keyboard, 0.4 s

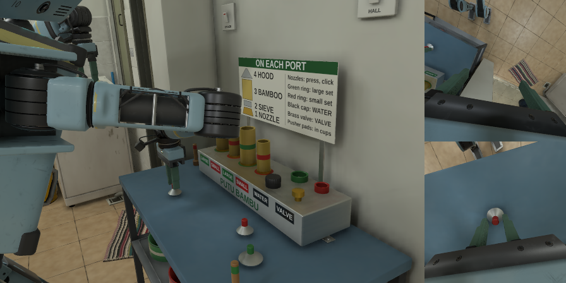R -147 422 935, 1 100 0, -45 1 89, 31. L -450 117 1199, 0 100 1, -66 -1 75, 110. Base. Camera 463, -2 30 95, 100 7 0

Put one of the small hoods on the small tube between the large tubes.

R> f4
